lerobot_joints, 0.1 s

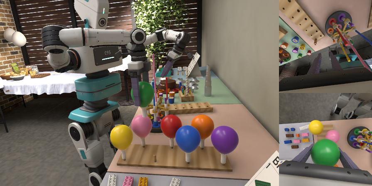R joints 115 35 -109 92 -70 85 41, 490 -176 285, 1 0 -100, -21 98 0, 98. L joints 114 46 -114 90 -50 106 48, 368 258 293, -53 -5 -85, 10 -100 0, 35. Torso joints 387. Base. Camera 946 -825 550, -56 78 -29, 82 56 -8
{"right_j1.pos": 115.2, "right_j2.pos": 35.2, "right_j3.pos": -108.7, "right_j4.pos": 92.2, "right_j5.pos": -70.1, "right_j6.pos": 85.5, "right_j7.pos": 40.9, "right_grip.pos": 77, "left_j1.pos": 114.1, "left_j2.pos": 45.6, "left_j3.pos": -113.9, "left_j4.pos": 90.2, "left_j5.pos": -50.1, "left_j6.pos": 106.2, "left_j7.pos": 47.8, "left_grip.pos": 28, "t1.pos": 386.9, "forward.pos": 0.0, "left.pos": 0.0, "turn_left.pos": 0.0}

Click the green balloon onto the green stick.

{"right_j1.pos": 118.5, "right_j2.pos": 33.6, "right_j3.pos": -106.7, "right_j4.pos": 98.7, "right_j5.pos": -67.0, "right_j6.pos": 86.4, "right_j7.pos": 52.3, "right_grip.pos": 68, "left_j1.pos": 114.1, "left_j2.pos": 45.6, "left_j3.pos": -113.9, "left_j4.pos": 90.2, "left_j5.pos": -50.1, "left_j6.pos": 106.2, "left_j7.pos": 47.8, "left_grip.pos": 28, "t1.pos": 386.9, "forward.pos": -0.2, "left.pos": 0.0, "turn_left.pos": 0.0}
